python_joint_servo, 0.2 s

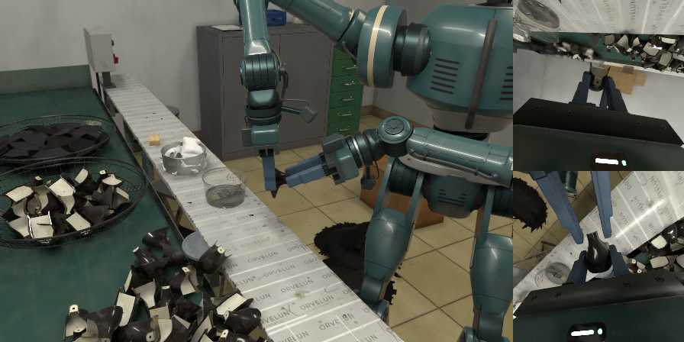R joints -34 127 15 113 -60 57 -87, 392 -328 904, -5 10 -99, 90 43 0, 38. L joints 67 -5 -93 95 -164 44 -121, 373 -289 911, 39 -82 -41, 90 43 0, 30. Torso joints 342. Camera 1084 -10 1278, -81 -41 -42, -45 89 1
right.servo_j([-0.598, 2.225, 0.267, 1.969, -1.055, 0.995, -1.519])
right.gripper.move(0.038)
left.servo_j([1.168, -0.095, -1.620, 1.666, -2.864, 0.770, -2.112])
left.gripper.move(0.030)
torso.move(0.342)

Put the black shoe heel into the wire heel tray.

right.servo_j([-0.616, 2.196, 0.262, 1.894, -1.052, 1.022, -1.593])
right.gripper.move(0.001)
left.servo_j([1.179, -0.045, -1.613, 1.764, -2.863, 0.816, -2.101])
